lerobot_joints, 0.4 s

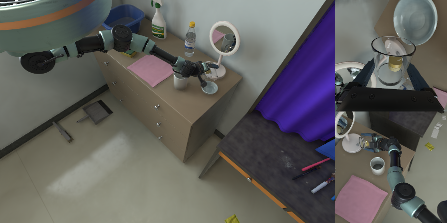R joints 7 83 115 54 -36 -52 -150, 710 -296 84, 81 -2 -58, -46 58 -67, 74. Torso joints 574. Camera 47 -649 783, 37 39 -84, 72 -70 -1
{"j1.pos": 7.3, "j2.pos": 82.8, "j3.pos": 114.7, "j4.pos": 53.7, "j5.pos": -36.4, "j6.pos": -51.8, "j7.pos": -150.0, "grip.pos": 93, "t1.pos": 573.8}

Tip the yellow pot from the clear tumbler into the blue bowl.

{"j1.pos": 10.4, "j2.pos": 82.4, "j3.pos": 116.8, "j4.pos": 52.6, "j5.pos": -32.3, "j6.pos": -56.2, "j7.pos": -150.9, "grip.pos": 80, "t1.pos": 573.9}
